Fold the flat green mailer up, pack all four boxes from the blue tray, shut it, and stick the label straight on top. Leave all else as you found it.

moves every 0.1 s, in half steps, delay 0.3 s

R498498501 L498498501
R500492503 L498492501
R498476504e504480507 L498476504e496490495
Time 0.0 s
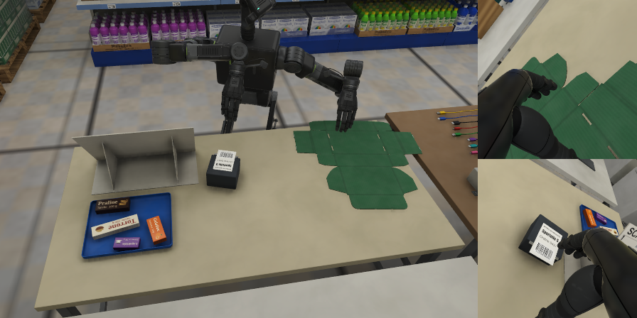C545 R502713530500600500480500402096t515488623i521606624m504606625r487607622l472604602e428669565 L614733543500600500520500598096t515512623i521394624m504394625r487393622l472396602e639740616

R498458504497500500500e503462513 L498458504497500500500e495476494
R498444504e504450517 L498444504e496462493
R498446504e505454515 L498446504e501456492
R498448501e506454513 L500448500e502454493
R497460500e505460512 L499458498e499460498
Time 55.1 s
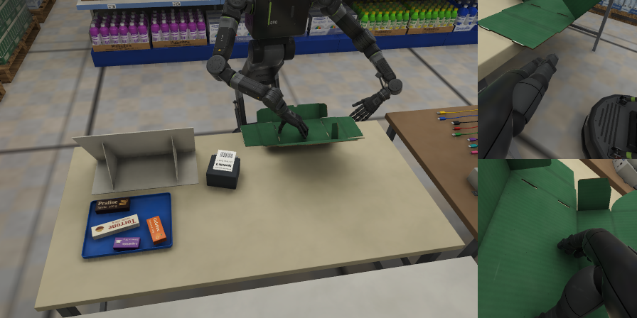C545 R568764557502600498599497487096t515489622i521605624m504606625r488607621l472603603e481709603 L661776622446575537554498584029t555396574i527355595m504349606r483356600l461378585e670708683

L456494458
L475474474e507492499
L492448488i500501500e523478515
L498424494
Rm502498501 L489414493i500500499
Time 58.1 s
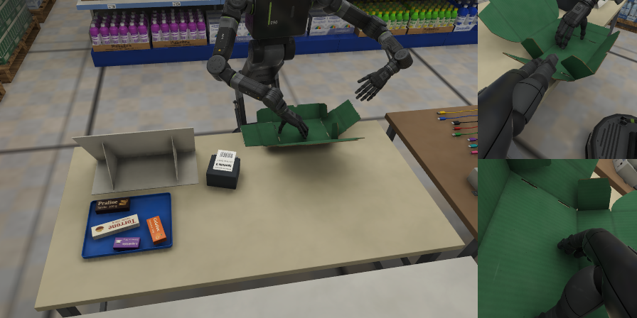C545 R569764557502600498599497487096t515489622i521605624m504606625r488607621l472603603e481709603 L650733608450582528548499588028t555396574i527357597m504349606r483355597l461378585e680692691

L389500466474472472500
L390508479476474475500
L393516486476476478500
L393520489475476477500
L395520487476474475500
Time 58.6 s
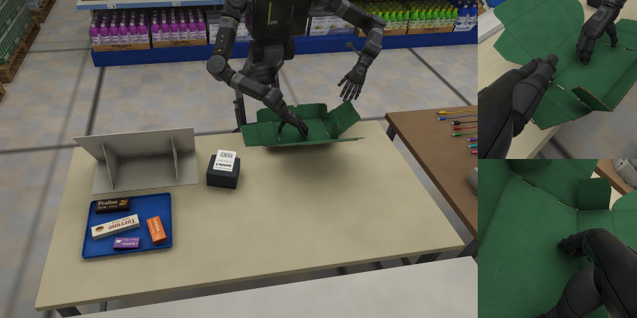C545 R568764557502600498599497487096t515489622i521605624m504607625r488607621l472603603e481709603 L624732597469595500526509596028t555396574i527357597m504349606r483355597l461378585e679694690

Rm502497502 L393522486476472475500
L390524486475472474500
L416516491482480479500
L459506495491490489500
hold
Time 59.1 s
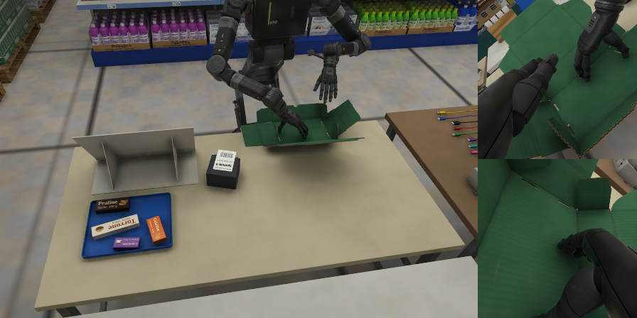C545 R568764557502600498599497488096t515489622i521605624m504607625r488607621l472603603e481709603 L597738593493596475507526596028t555396574i527357597m504349606r483355597l461378585e658720680

hold
hold
Rm502496502
hold
Rm502496501
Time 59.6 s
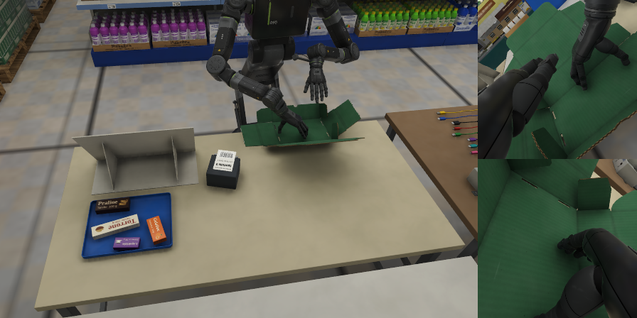C545 R568764557502600498599497488096t515490622i521605624m504607625r488607621l472603603e481709603 L592738592498596471504529596028t555396574i527357597m504349606r483355597l461378585e652725678

hold
Rm502495501
hold
L502500499
hold
Rm502495502 L502500499
hold
Lm500495494
Lt510507504i499505505m500499499r500501501
Lt523532520i497516515m500507506r501506506l500501501
Lt514562538i496525520m500525517r502514512l502502504
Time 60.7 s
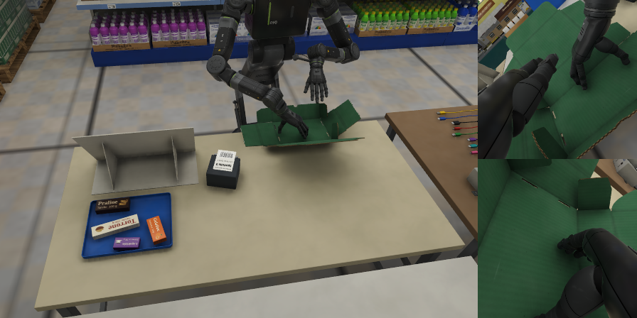C545 R568764557502600498599498488096t515489622i521605624m504607625r488607621l472603603e481709603 L592739592498596471504529596029t555396574i527357597m504348605r483355597l461378585e652724678

Lt480585545i496531521m500539519r504527519l506509510
Rm502494503 Lt442585530m500536512r504526517l510517515
Lt447557511r503521511l508512511
Lt471527499m500507500r501512505l504506505
Lt489510497l502504503
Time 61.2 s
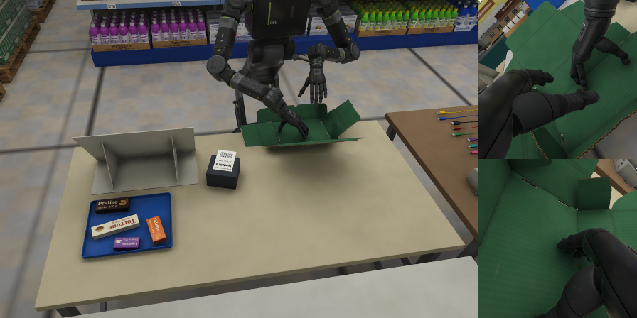C545 R568764557502600498599498488096t515489622i521605624m504607625r488607621l472603603e481709603 L592739592498596471504529596080t550483625i522390623m504386625r486381617l467387596e652724678

R497524508505498506500 Lt494504499
Rt499503501 Lr500501500
Ll501500500
Rm502494501
Rm502495501
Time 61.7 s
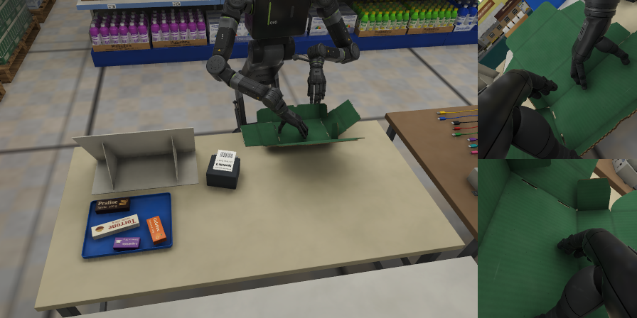C545 R569764557503600499599497487096t515489622i521605624m504606626r488607621l472603603e481709603 L592739592498596471504529596096t515512623i521396625m504393625r488393622l472396602e652724678

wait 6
Rm502496502
Rt500503501
hold
Rt500503500
Rm503496501
hold
hold
hold
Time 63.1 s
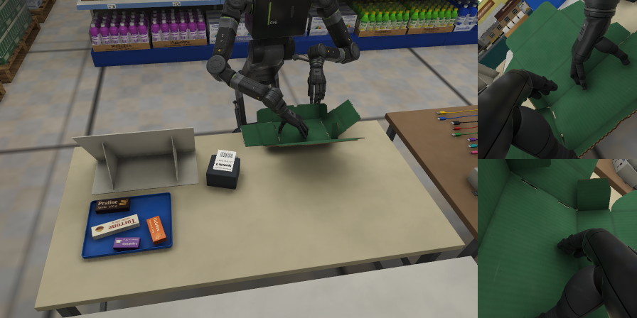C545 R569764557503600499599497487096t515489622i521605624m504606625r488607621l472603603e481709603 L592739592498596471504529596096t515512623i521396625m504393625r488393622l472395602e652724678

hold
hold
Rt500503501
hold
Rm502495502
hold
hold
hold
hold
hold
Rm502496502
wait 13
Rt501503500
L500504497
L496532495502500499500
L491564492
L494584492
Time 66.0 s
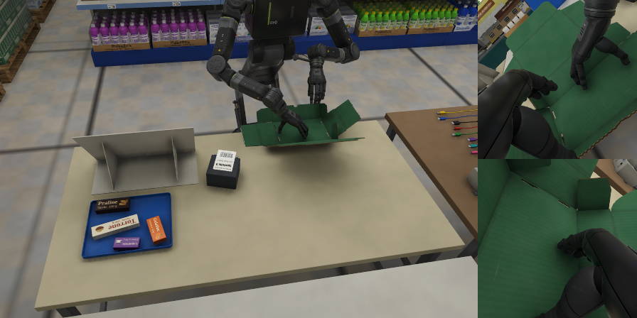C545 R568764557503600499599497488096t515489622i521605624m504607625r488607621l472603603e481709603 L592739592499596471504529596096t515512623i521396625m504393625r488393622l472395602e652725678

L499586496
L502586493501500502500
L501580486e489508509
L505548472510500499500
L509510461520500499500
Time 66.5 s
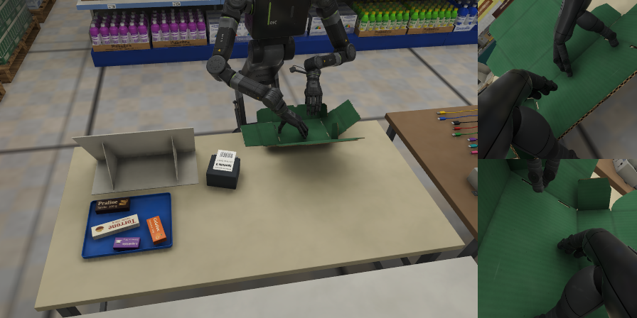C545 R568764557503600499599497488096t515490622i521605624m504607625r488607621l472603603e481709603 L591759591499596472504528596096t515512623i521396625m504393625r488393622l472395602e648728684

Rm503495502 L509490461527500498500
L508494469530500498500
L504504480527500498500
L499514493524500498500
L497520500517500499500
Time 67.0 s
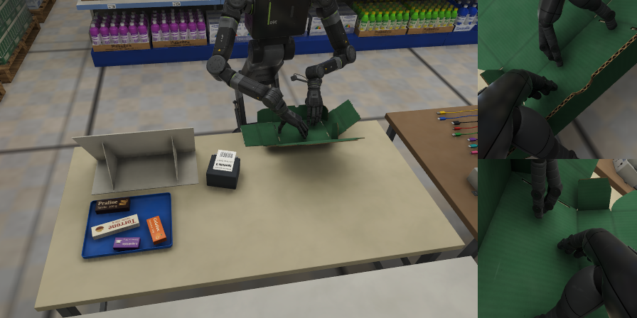C545 R568764557503600498599497488096t515490622i521605624m504607625r488607621l472603603e481709603 L592763584499599488504512599096t515513623i521396625m504393625r488393622l472395602e647726672

R497522508 L500520503
R497504508 Lm500500501
R497482508m502494502 L501520504t500499500m501500502
R494442502t500499501e484472482
R488410495t499496501m499500500e475458477
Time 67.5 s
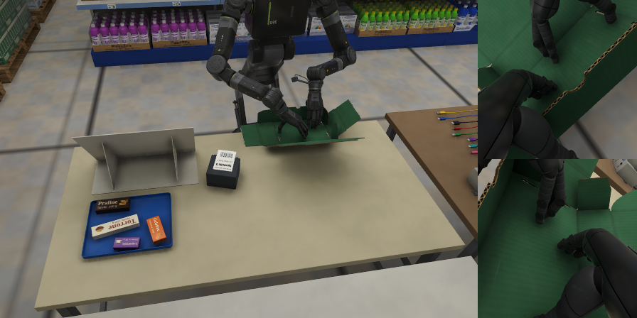C545 R568764557502600499599498488096t516491622i521605624m504607626r488607621l472603603e481709603 L592764583500600497504503600096t515512623i521396625m504393624r488393622l472395602e645725668

R459422485502506506500m498504499 Lm501500502
R430450476505512512500m498504498
R416468469505516515500 Lm501500503
R415472468505516515500
R417472468505516515500m500501500
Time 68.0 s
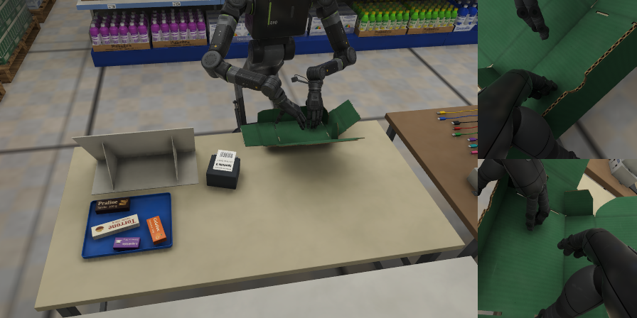C545 R559748556497600501599504484096t515488623i521605624m504605626r488607621l472603603e473700600 L592764583500600496504504600096t515512623i521396625m504394624r488393622l472395602e645726668

R417472468506518516500
R416474464506518516500 Lt500499499
R419482461506518516500 Lm501499501
R428492456507520518500 Lt500497501
R437504451508522519500 Lt500497501
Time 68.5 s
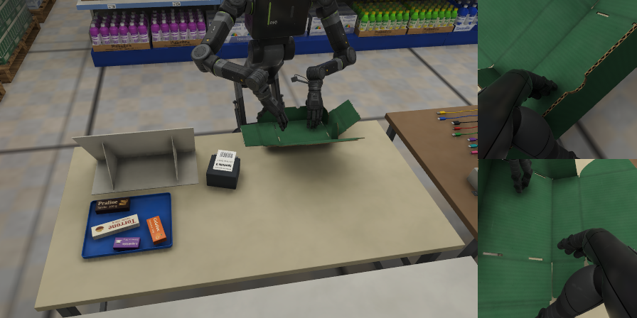C545 R537741547484598506594517469096t515488623i521605624m504607626r488607621l472603603e464693600 L592764583500600495504505600096t515511623i521396625m504394626r488393622l472395602e645726668

R443512446510522521500
R450514448510520521500
R469508464506512513500
R490502485 Lm502499500
Lm502498500
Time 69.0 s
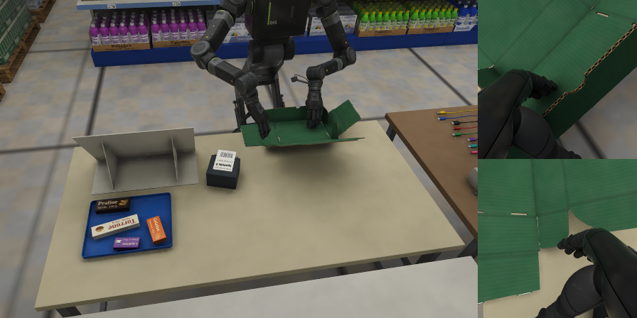C545 R519741535470594518582535454096t515488623i521605624m504607626r488607621l472603603e467688596 L592764583500600495504505600096t515508623i521396625m503394626r488393622l472395602e645726668

R502500499498500501500
hold
L501520504
hold
hold
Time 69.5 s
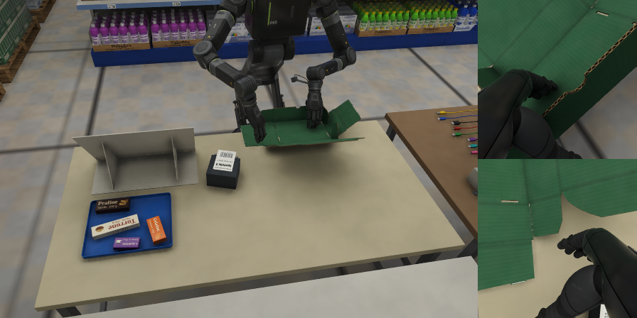C545 R518741533468593519580537453096t515488623i521605624m504607626r488607621l472603603e468688595 L592764583500600496504504600096t515508623i521396625m504394625r488393622l472395602e645726668

Lm502499502
Rt509505502i500504498m500501500
Rt540529500i501512494m500510498r499504499l499502499
Rt558560485i503527484m500523495r498512495l497504498 Lt501500500
Rt547583465i505531477m500534487r496529484l493510493
Rt505586453i504521483m500534479r496529482l490516486
Rt483558466r497518488l491517483
Rt479528483i501505494m501511489r499509491
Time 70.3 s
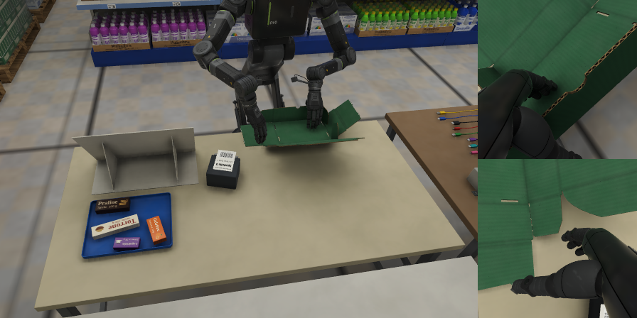C545 R518741533468593519580537453072t576544610i524631609m504631620r485622615l469607600e468688595 L592764583500600496504504600096t516508623i521396625m504394625r488393622l472395602e645726668

Rt488510495r499505494l498504494 Lt499500500m502498501
Rt494504498l499501498
Ri500501499r500502498l499500500
Rl500500499
hold
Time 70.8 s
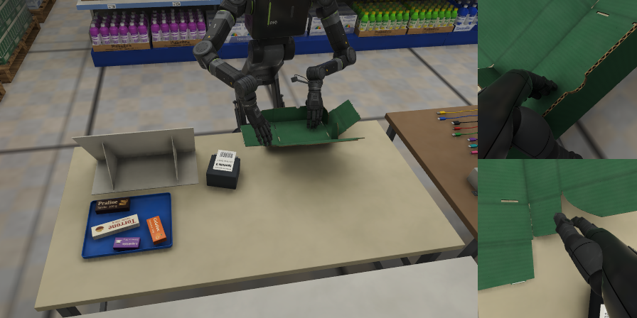C545 R518741533468593519580537453030t557603575i527643597m505653602r482644598l461621588e468688595 L592764583500600496504504600096t516508623i521396625m504394625r488393622l472395602e645726668

Rt501500500l500502498
hold
Rt499500500
Rt497501500
Rt496501500
Rt499501500
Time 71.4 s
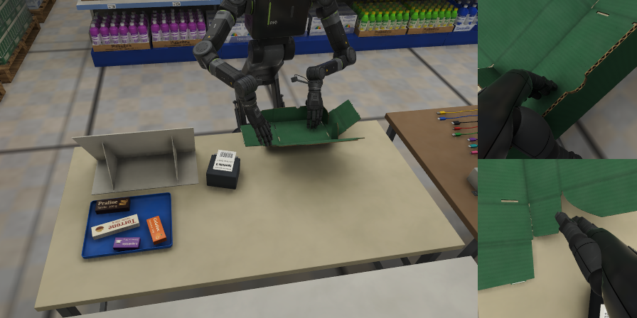C545 R518741533468593519580537453030t557603574i527643597m505653602r482645598l460623585e468688595 L592764583500600496504504600096t516508623i521396625m504394625r488393622l472395602e645726668

hold
hold
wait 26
R511542491
R521580487
R528592499e534530500
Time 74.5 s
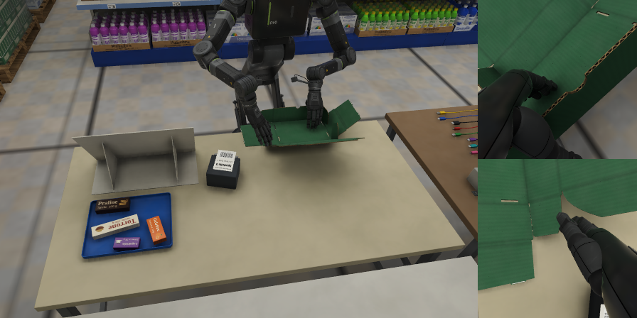C545 R518741533468593519580537453029t555604574i527643597m505653602r482645598l460623585e468688595 L592764583500600496504504600096t516508623i521396625m504394625r488393622l472395602e645726668

R526572515
R509532535
R491500555i503499502
R483480567i508498503
R483480570i510497505
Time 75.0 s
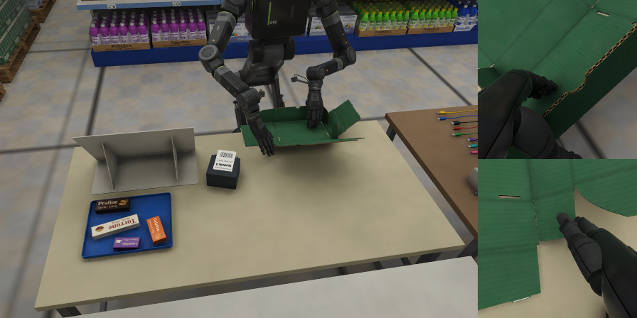C545 R522757534469593519579537451030t555604574i518645594m505654602r482645598l460623585e471694597 L592764583500600495504505600096t516508623i521396625m504394625r488393622l472395602e645725668

R499484567i512496506 Lm502496500
R518486561i511494508
R534476550i508495506
R539476546i506496504 Lm502497501
R559484539
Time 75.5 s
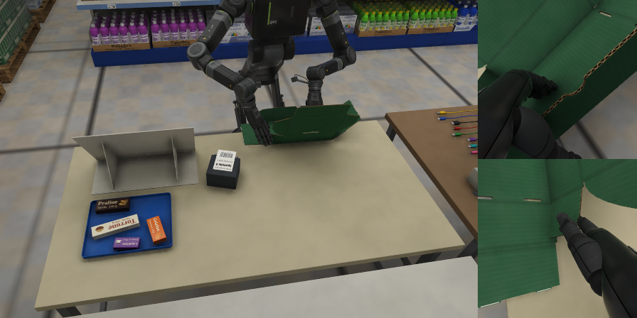C545 R520752549469593518580536451030t555604574i526645596m505654601r482645598l460623585e459693603 L592764584500600496504504600096t515508623i521396625m504394625r488393622l472395602e645726669

R579494527i503498502
R582508509i502500500 Lm502497502
R572518491i498503497m501501499e557510475
R555526482i495504496
R539528478m501502498 Lm502501502
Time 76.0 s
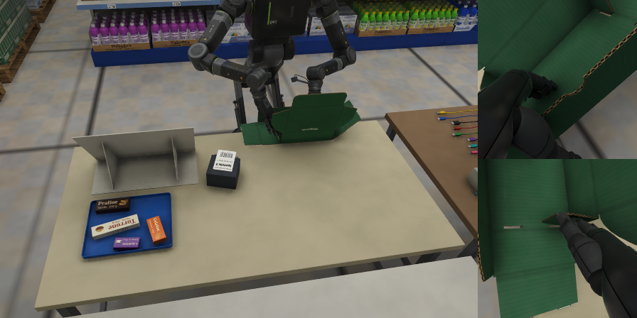C545 R534748559468593519580537452026t555604574i532639601m503652604r482645598l460623585e465696600 L592764584500600496504504600096t515508623i521396625m504392625r488393622l472395602e645726668

R523524478i497502498 Lm501502501
Lm501503501
R488484508m500501499
R471458528m500501498 Lm501504502
R459450529m500500499 Lm501504502
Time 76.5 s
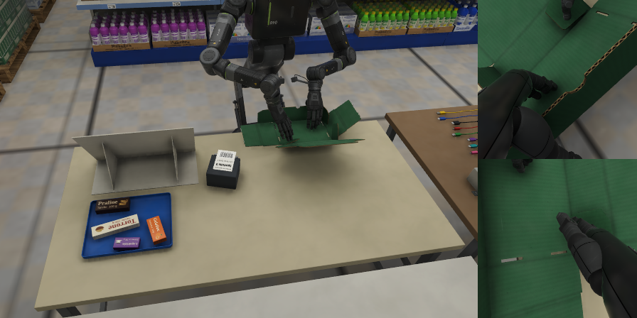C545 R545754555468593519580538453029t555604574i527644597m505654602r482645598l460623585e475697597 L592764583500600495504505600096t515508623i521396625m505390625r488393622l472395602e645726668

R457452524 Lm501505502
R456454516m499500501 Lt501500500
R463454518503500503500 Lm501506502
R479448547506498508500m500499501 Lm501507502
R489446573508494512500
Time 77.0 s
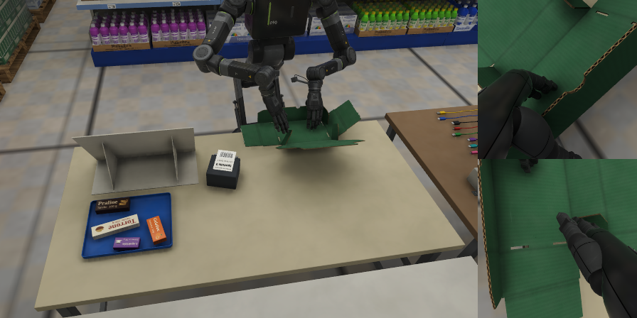C545 R536744561468593518580537453030t555604574i527644597m505654601r482645598l460623585e463693600 L592764583500600496504504600096t515508623i521396625m504391625r488393622l472395602e645726668

R463462571510494515500 Lm501507503
R427484550510494518500 Lt499500500m501508503
R404502532511494517500
R396512526510494515500 Lm500509503
R403518531510494515500
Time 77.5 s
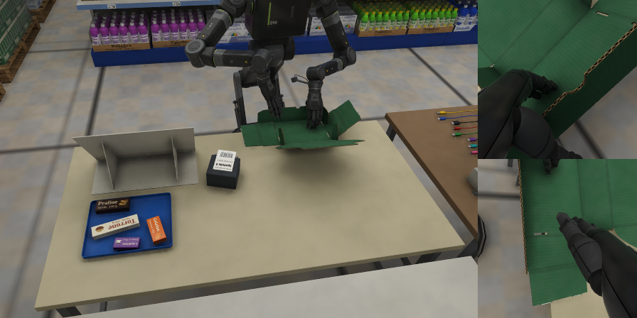C545 R527732575460589521578546457029t555604574i527644597m505653602r482645598l460623585e454688603 L592764583500600496504504600096t516508623i521396625m504391625r488393622l472395602e645726668

R414522542509496513500 Lt500499500
R442534565505498509500e448480550 Lm501509502
R468544588 Lm501510502
R482550599
R494548595
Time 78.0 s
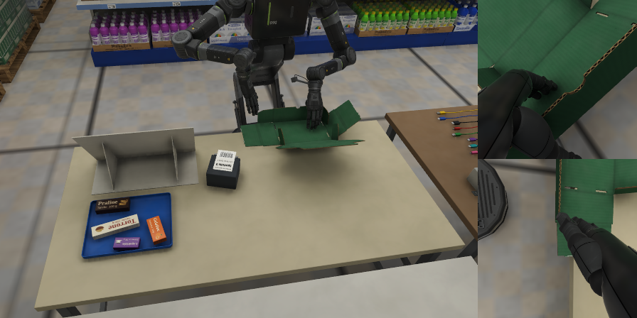C545 R501736584448581525573558465029t555604574i527644597m505653602r482645598l460623585e438682615 L591764583500600495504505600096t516508623i521396625m504392625r488393622l472395602e645726668

R529534562 Lm501510502
R568516524 Lm501511502
R588508504
R585506495 Lm501512502
R551498467
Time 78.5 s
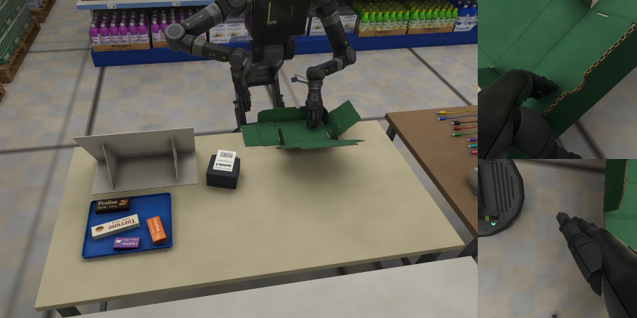C545 R501747606447581525573559465029t555604574i527644597m505653602r482645598l460623585e436686620 L591764583500600496504504600096t516508623i521396625m504391625r488393622l472395602e645725668

R514488433 Lm501512503
R494482416
R497482413
R526488417e540496461 Lm501513503
R558494424
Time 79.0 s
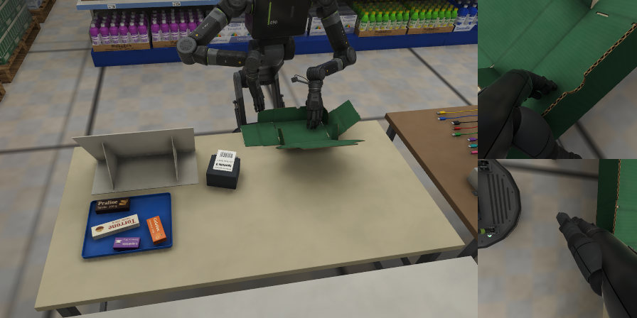C545 R514747597447581526573559465029t555604574i527644597m505653602r483645598l460623585e447692611 L591764583500600496504504600096t516508623i521396625m504392625r488393622l472395602e645725668

R573500443r499501499
R569504470
R569504494 Lt500502500m501513502
R567502514
R557504527 Lt500501500
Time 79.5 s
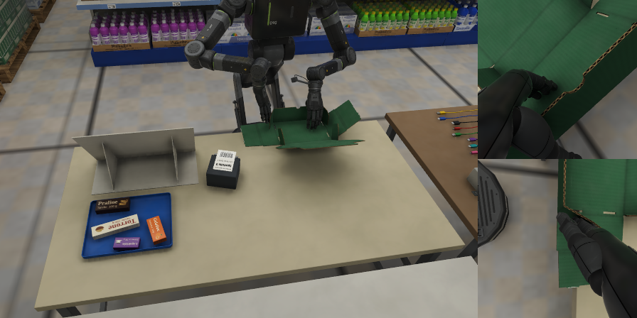C545 R524745580447580526573559465028t555604574i526642599m505653602r482645597l460623585e461693601 L592764583500600495504505600096t516508623i521396625m504393625r488393622l472395602e645726668

R544506536i502501498 Lt500499500
R528506536i502501498 Lt500498500
R516502525i502501498
R488492486
R466480450
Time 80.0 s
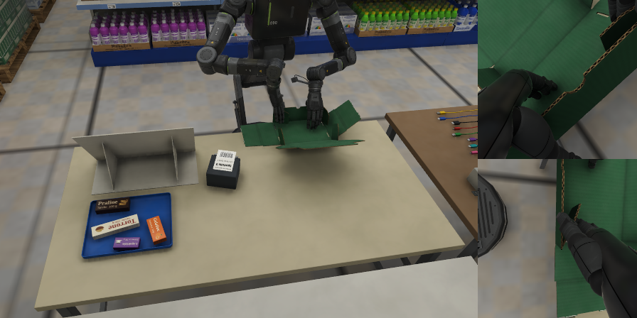C545 R539747585447581526573559465029t555604574i526643597m505653602r482645597l460623585e471697598 L592764582500600495504505600096t516509623i521396625m504393625r488393622l472395602e645726668

R453468445i502500500 Lm500513503
R457464465
R459462477i500499501
R462464480
R476476487
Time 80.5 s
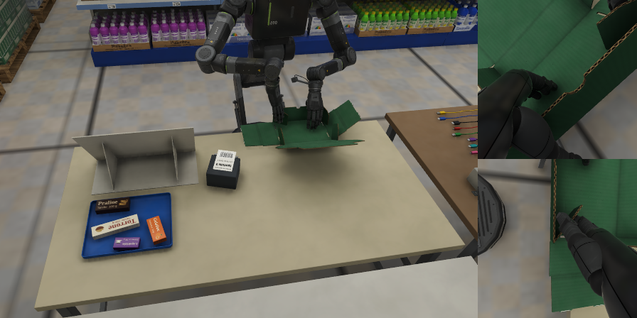C545 R533742579447581526573559465029t555604574i527644596m505653602r482645597l460623585e466693598 L591764583500600495505505600096t516508623i521396625m504393625r488393622l472395602e645726668

hold
hold
hold
Lm501514502
hold
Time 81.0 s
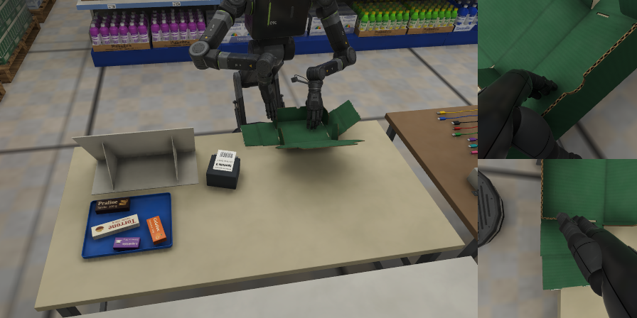C545 R526736576447581525573559465029t555604574i527643597m505653602r482645597l460623585e463690599 L591764583500600495505505600096t516508623i521396625m504393625r488393622l472395602e645726668

hold
R503500500
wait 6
R509478516501504486500
R510464531502508469500
R487476534503512463500
R458502531503512463500 Lm500513503
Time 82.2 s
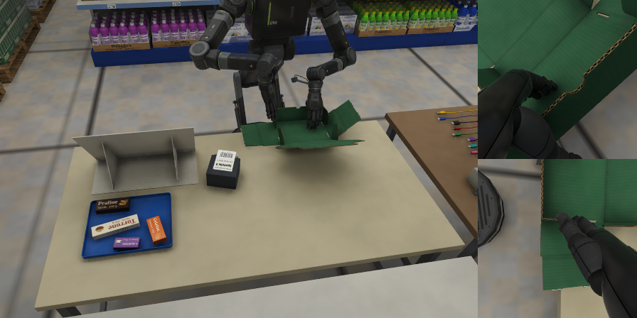C545 R527736576448581526573558465029t555604574i527643597m505653602r482645597l460623585e462690599 L592764582500600495505505600096t516508623i521396625m504394625r488393622l472395602e645726668

R431526524503512463500
R415542520504512462500e391468604
R408550518504512462500e403448602
R409552517503512463500
R416554516504512465500 Lm501513502
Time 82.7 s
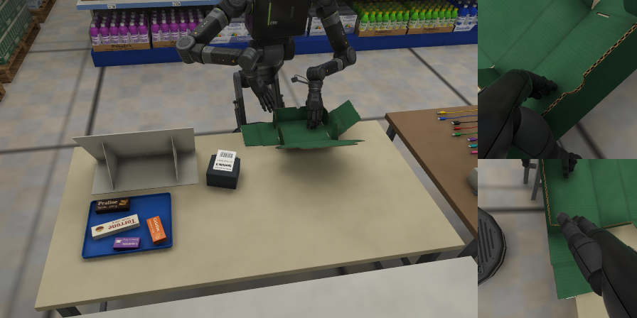C545 R519736584479593532585533459029t555604574i527643597m505653602r482645597l460623585e438687618 L591764583500600495505505600096t516508623i521396625m504394625r488393622l472395602e645726668

R421554515505514466500
R429552513514516470500
R439550512520516475500
R448550513523516475500 Lm501514502
R452552515525516476500
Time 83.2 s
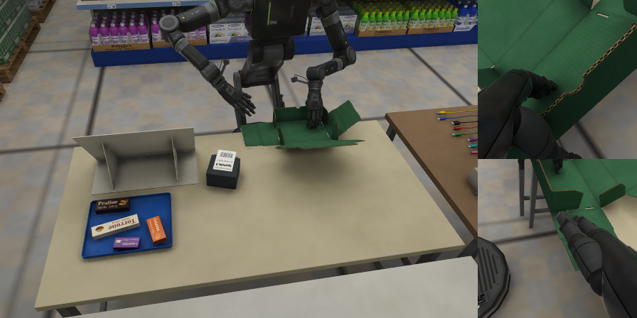C545 R497750589513592537586508450029t555604574i527643597m505653602r482645597l460623585e423675636 L591764583500600495505505600096t516508623i521396625m504393625r488393622l472395602e645726668

R462558511523512481500
R477564507518508484500
R494574500511506491500
R512572492
R534546484
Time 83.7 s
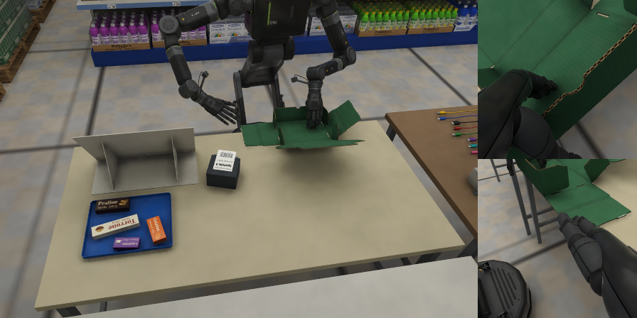C545 R485764592537578551580502440029t555604574i527643597m505653602r482645597l460623585e425684638 L591764583500600495504505600096t516508623i521396625m504393625r488393622l472395602e645726668

R550516478
R558500472
R554494474
R534474481
R512448490i499501499e485466495 Lm502515502
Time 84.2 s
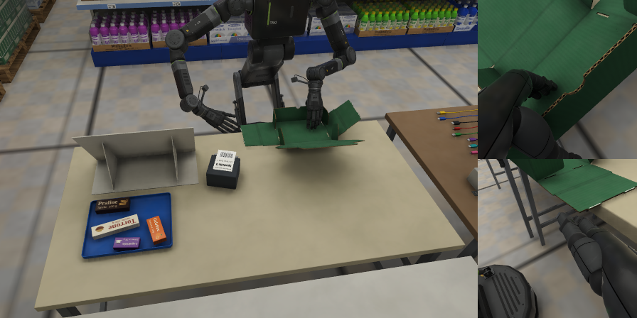C545 R492776589540575553579502438029t555604574i527643597m505653602r482645597l460623585e432696634 L591764583500600495504505600096t516508623i521396625m504393625r488393622l472395602e645726668

R505426493
R513412497i499501499
R528406499
R544408502i501500500
R568420505
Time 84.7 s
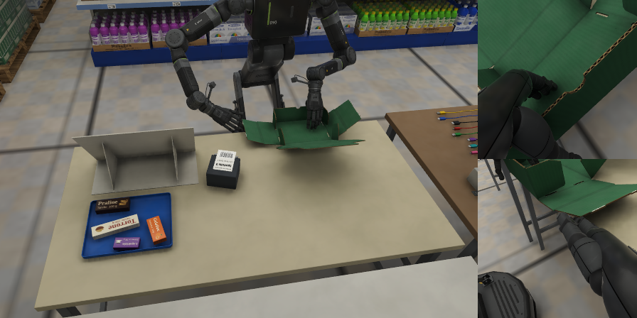C545 R498764586539575552579502438029t555604574i526643597m505653602r482645597l460623585e429688633 L591764582500600495504505600096t516508623i521396625m504393625r488393622l472395602e645725668

R587440507
R603466509i502502499
R606486510
R599504508e534536463
R578512505i501500500
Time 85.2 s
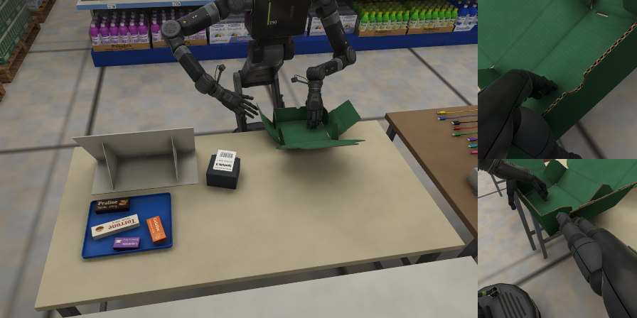C545 R513745588540576552578502438029t555604574i526642598m505653602r482645597l460623585e428684630 L591764583500600495504505600096t516508623i521396625m504393625r488393622l472395602e645725668

R507502499
R438488495i500501498
R414488492i499500500
R427498494i500499500
R438504495
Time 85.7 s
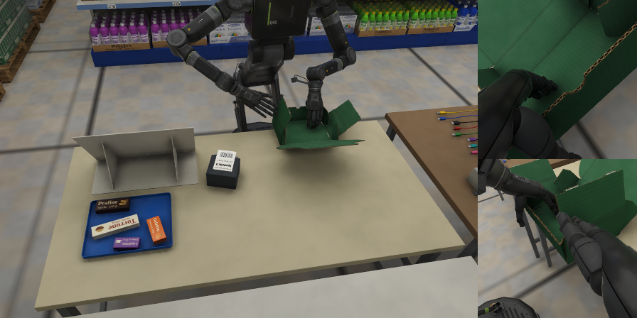C545 R527745589540575552578502438030t555604574i527644596m504654601r482645597l460623585e431687628 L592764582500600495504505600096t516508623i521396625m504394625r488393622l472395602e645726668

R441504495i501502497
R439502494i501503496
R437500494i500503496 Lm501515503
R434500493
R438492492
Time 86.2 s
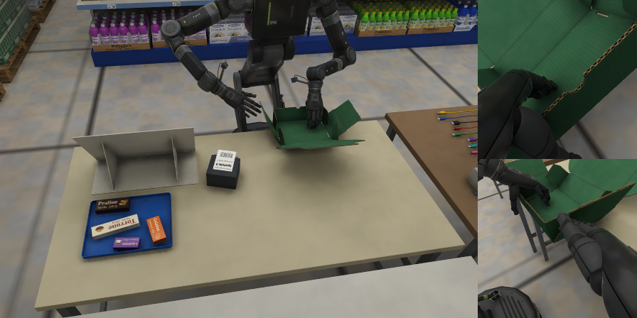C545 R508744588540575552578501438028t555604574i527641600m505654601r482645597l460623585e426680633 L592764582500600495504505600096t516508623i521396625m504393625r488393622l472395602e645726668

R458458481
R484428469500498500500 Lt501500500
R535446470490496498500
R578486478482494494500
R602510481479492491500e525546468 Lm501516502
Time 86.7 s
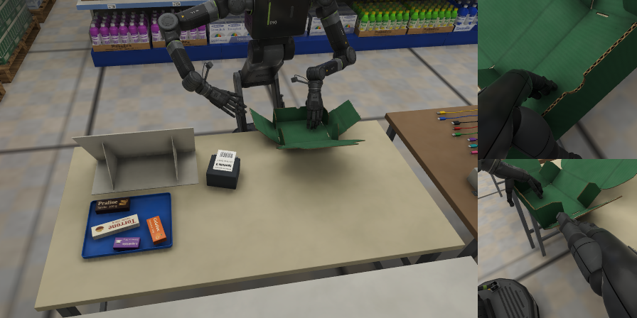C545 R494739584540575552578501438028t555604574i526641600m505654601r482645597l460623585e423674636 L591764583500600495504505600096t516508623i521396625m504393625r488393622l472395602e645726668

R605512478479492491500 Lt499500500
R605512478477492491500
R602512478477492491500
R600512470478492490500
R596516458481494490500
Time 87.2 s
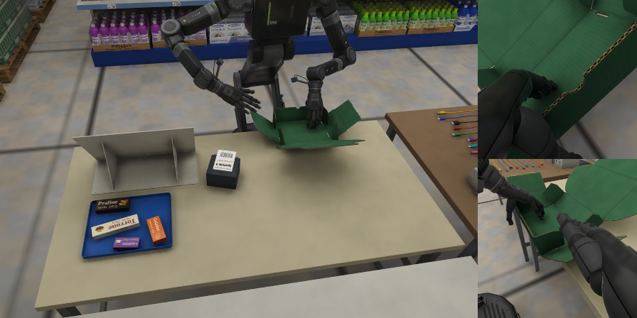C545 R515737578542580543582487444028t555604574i526641600m505654601r482645597l460623585e430685628 L591764582500600495504505600096t516508623i521396625m504394625r488393622l472395602e645726668

R585518443485494489500
R576520432490494488500
R571520423490496488500e585544449
R570522422490496488500e592536448
R570522422491494487500
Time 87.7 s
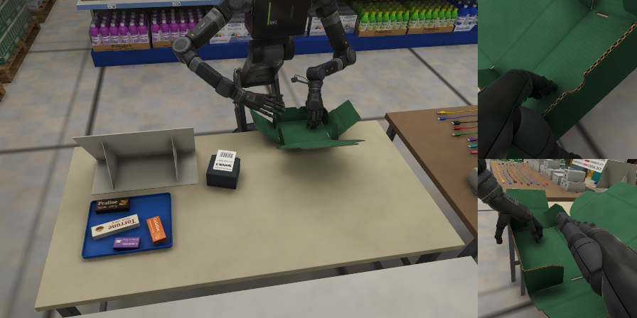C545 R539741568547582533583470453028t555604574i526641600m505654601r482645597l460623585e447701617 L591764582500600495504505600096t516508623i521396625m504394625r488393622l472395602e645726668

R565520429492494488500
R542512454
hold
R499500498
hold
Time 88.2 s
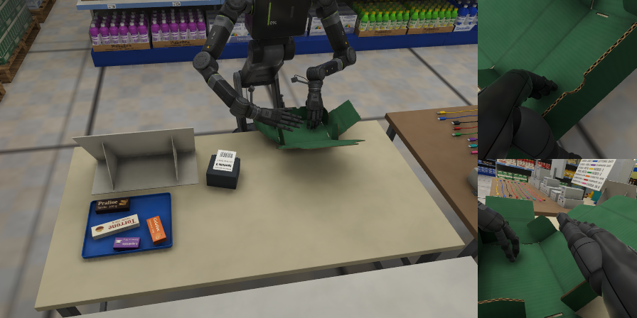C545 R557747549555578530581458460028t555604574i526641600m505654601r482645597l460623585e472708605 L591764582500600495504505600096t516508623i521396625m504394625r488393622l472395602e645726668

Lm501514502
hold
hold
hold
hold
Lm501514503
